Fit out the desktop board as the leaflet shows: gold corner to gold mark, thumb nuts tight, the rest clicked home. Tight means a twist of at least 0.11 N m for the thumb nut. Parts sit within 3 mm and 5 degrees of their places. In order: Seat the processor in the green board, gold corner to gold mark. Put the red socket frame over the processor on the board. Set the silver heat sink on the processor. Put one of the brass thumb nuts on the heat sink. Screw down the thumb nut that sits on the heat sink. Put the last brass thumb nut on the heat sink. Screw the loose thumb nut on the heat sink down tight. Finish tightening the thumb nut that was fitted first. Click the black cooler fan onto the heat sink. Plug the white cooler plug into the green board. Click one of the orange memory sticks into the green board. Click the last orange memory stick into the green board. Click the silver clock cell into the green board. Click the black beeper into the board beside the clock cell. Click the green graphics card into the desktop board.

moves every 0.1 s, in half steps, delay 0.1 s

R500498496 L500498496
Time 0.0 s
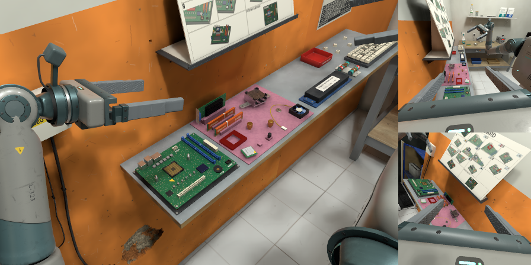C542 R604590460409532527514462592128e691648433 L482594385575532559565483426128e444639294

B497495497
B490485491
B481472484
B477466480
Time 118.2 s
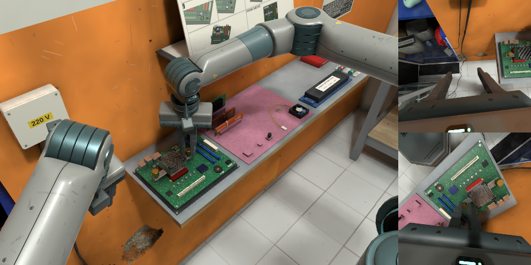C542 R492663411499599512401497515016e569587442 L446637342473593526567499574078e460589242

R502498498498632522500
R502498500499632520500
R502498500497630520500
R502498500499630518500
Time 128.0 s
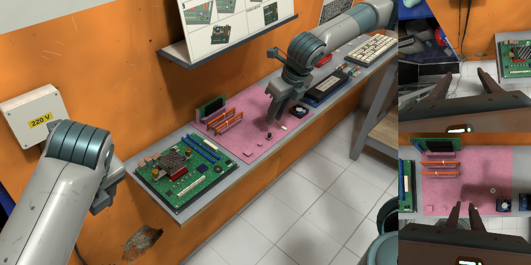C542 R560661446485597519582502557025e644587474 L446637343473593526568499574078e460589241

R602506586508488505500e650506479
R598506583508488505500 Le498500506
R581516568506490502500
R557526548506494500500
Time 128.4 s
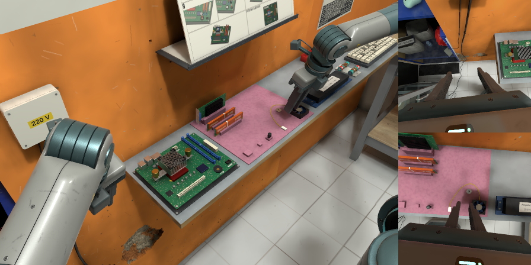C542 R577662461481596522578501563025e671588471 L446636343473593526568499574078e460589241

R528520526
R511510511502498500500
hold
hold
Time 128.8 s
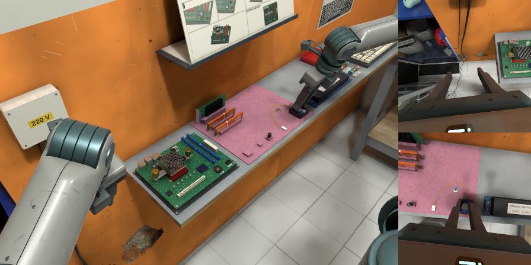C542 R584666468480595523576500566025e681591468 L446637343473593526568499574078e460589242

hold
hold
hold
R500498498
R498498496
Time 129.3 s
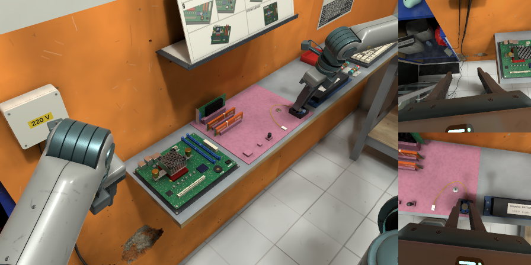C542 R584666468480595523575500566025e681591468 L446637343473593526568499574078e460589242

hold
hold
hold
hold
R502498500500500500537
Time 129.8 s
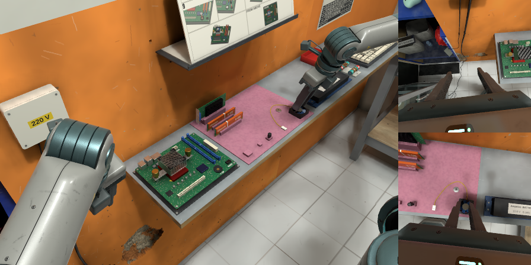C542 R584666467480595523575500566025e681591468 L446637343473593526568499574078e460589242

hold
hold
hold
R504504500
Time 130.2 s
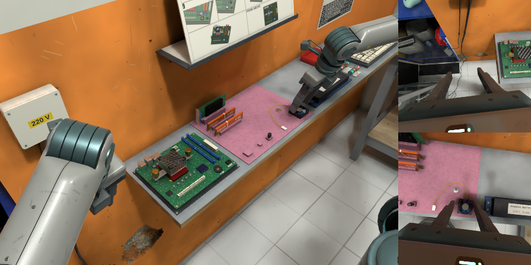C542 R584666468480595523575500566062e681591468 L446637343473593526568499574078e460589242

R508514501
R508522503
R506526500
R504522500
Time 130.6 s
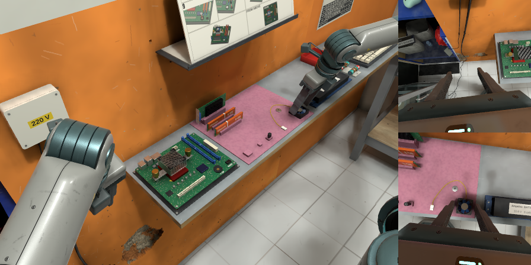C542 R585668468480595523575500566062e681592468 L446637343473593526568499574078e460589242

hold
hold
hold
R500498498500502500476 L502498498500498500460
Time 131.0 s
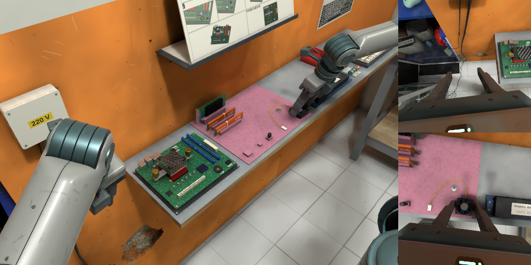C542 R585671468480595523575500566062e681593468 L446637343473593526568499574078e460589242

L502498498500498500460
L502498498500500500462
hold
R502494500
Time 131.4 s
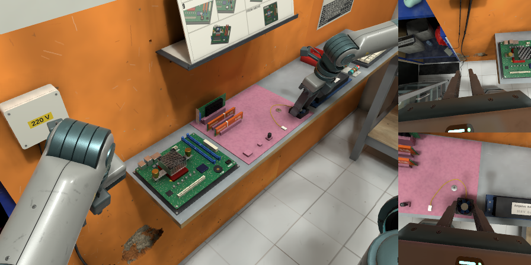C542 R585671468480595523576500565049e681593468 L446637343473593526567499574025e460589242

R500470498e500484502
R498440496e498470500
R491406483e492456503
R482386473500498500500
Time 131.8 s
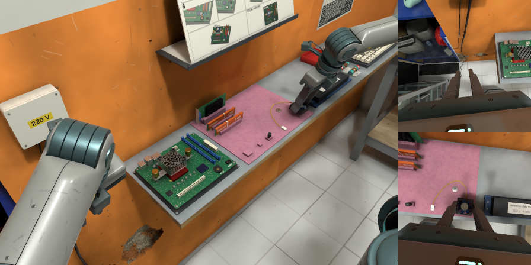C542 R585667468480595523576500565048e681591468 L446637343473593526567499574025e460589242

R475376464500494500500
R473374462500486500500 L500498500
R473374460500478500500e470442504
R471374460500472500500e470438502
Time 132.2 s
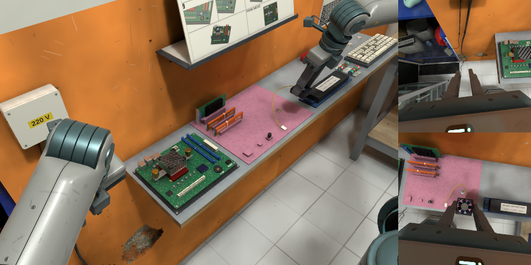C542 R581646463479595523574500568048e677582469 L446637343473593526567499574025e460589242

R467376454500468500500e462438501
R458384447500468500500e450440502
R445400436500466500500e430440503
R431416425500466500500
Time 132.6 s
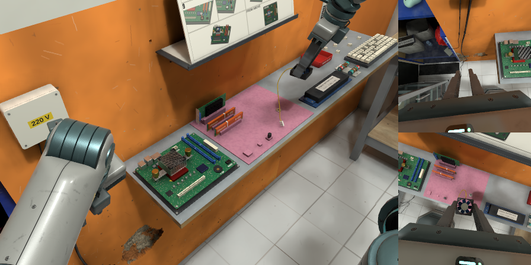C542 R574622453475595518558500581048e671571469 L446637343473593526567499574025e460589242

R420436414500466500500
R412452409500466500500
R406468407500466500500e380460497
R402480409500466500500e378468493 L504498500
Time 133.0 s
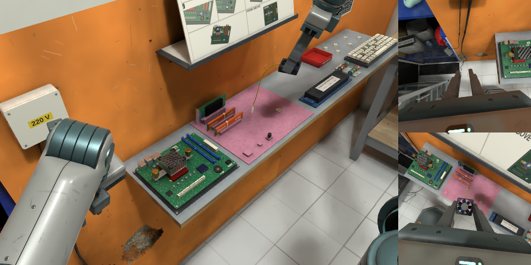C542 R559611438472595513540499592049e654562470 L446637343473593526567499574025e460589242

R400488409498466502500e378478489 L512502505502508498500
R400496409498466502500e377486485 L521506512506518496500
R400500411498466502500e377490479 L531512516510528495500
R400500411500466502500 L539516521513536493500
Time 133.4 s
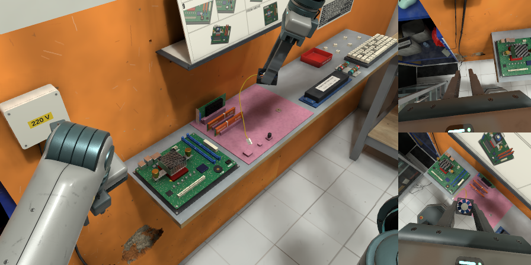C542 R541609422471595506520500598049e632556468 L448638344476593529572497570025e460590241

R400500411500466502500 L544518523515538491500
R398500412500468502500 L544518525515540489500
R398500412500468502500 L544518527517540489500
R400500413500466502500 L544518527517540489500
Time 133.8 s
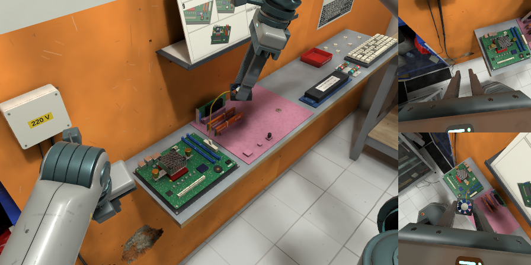C542 R523609406470595500499500600049e610555462 L455641348489591541586487550025e462591237

R400502413500466502500 L546518527517540489500
R404502415500470502500e396506440 L546516527515540491500
R417500428500480502500 L546516527515542491500
R436498443 L544516527515542491500
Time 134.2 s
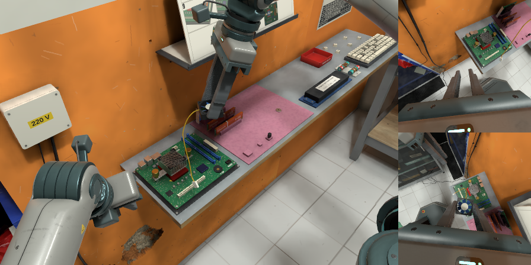C542 R505610391471596494480500598049e590556452 L462645353506586550594478526025e463593235

R462498465 L546518525515540489500
L546518525515540489500
L546518525515540489500
L544518527517540491500
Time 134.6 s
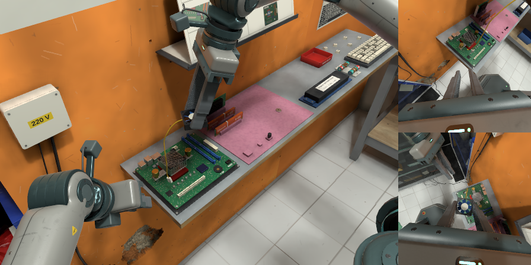C542 R498610384470595493477500597049e581556445 L470649358525581554596471500025e462596237

L544518527517540491500
L544518525515540491500e485522537
L544518525515540491500e483522547
L544518525515540491500
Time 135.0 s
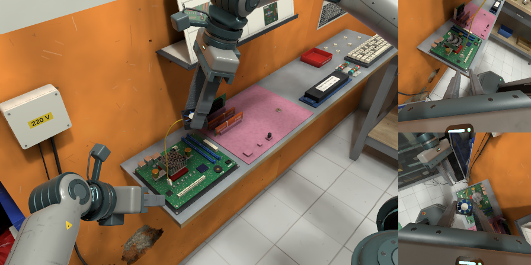C542 R498610385470595493477500597049e581556445 L477652363543574553590467473025e460599242

R504498500 L542518525513534493500
L537514521511526493500
L525508512506516496500
L514502505
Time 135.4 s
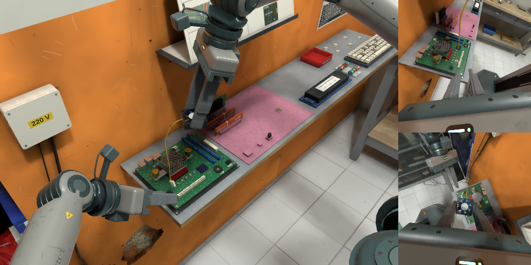C542 R498610385470595493477500597049e581556445 L483655367556567548582465454025e457604250

hold
hold
hold
hold
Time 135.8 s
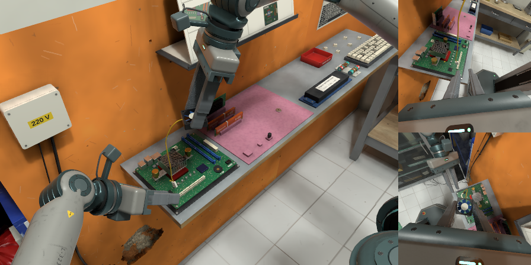C542 R498610385470595493477500597049e581556445 L484656367557567548581466452025e457605251

hold
R506498500
hold
R506498502
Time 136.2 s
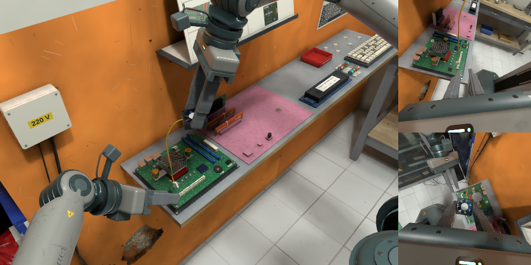C542 R498610385470595493477500597049e581556445 L484656367557567548581466452025e457605251

hold
R504498500
hold
hold
